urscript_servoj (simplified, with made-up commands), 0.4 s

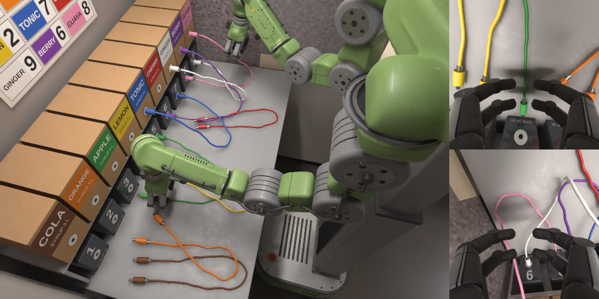R joints 32 -9 66 67 118 154 6, 466 -421 1002, 15 -3 -99, 20 98 0, 24, tips 18 -20 131, 18 20 131, -18 20 131, -18 -20 131. L joints -1 -1 49 60 132 131 51, 548 192 900, 7 1 -100, -13 99 0, 24, tips 18 20 131, 18 -20 131, -18 -20 131, -18 20 131. Torso joints 757. Base. Camera 221 503 1721, 19 -53 -83, -96 -27 -4
right: servoj([0.5538, -0.1619, 1.1448, 1.1702, 2.0650, 2.6817, 0.1077])
right: rq_move(206)
right: set_thumb([0.018, -0.020, 0.131])
right: set_index([0.018, 0.020, 0.131])
right: set_middle([-0.018, 0.020, 0.131])
right: set_ring([-0.018, -0.020, 0.131])
left: servoj([-0.0165, -0.0149, 0.8592, 1.0459, 2.2987, 2.2886, 0.8842])
left: rq_move(206)
left: set_thumb([0.018, 0.020, 0.131])
left: set_index([0.018, -0.020, 0.131])
left: set_middle([-0.018, -0.020, 0.131])
left: set_ring([-0.018, 0.020, 0.131])
set_torso([0.757])
set_base([0.000, 0.000, 0.0000])

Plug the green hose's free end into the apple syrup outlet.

right: servoj([0.5513, -0.1653, 1.1478, 1.1717, 2.0628, 2.6839, 0.1084])
right: rq_move(205)
right: set_ring([-0.018, -0.020, 0.130])
left: servoj([-0.0145, 0.0058, 0.8407, 1.0364, 2.3106, 2.2697, 0.8903])
left: set_thumb([0.018, 0.021, 0.131])
left: set_index([0.018, -0.019, 0.130])
left: set_middle([-0.018, -0.019, 0.130])
left: set_ring([-0.018, 0.020, 0.130])
set_base([0.000, 0.000, 0.0001])
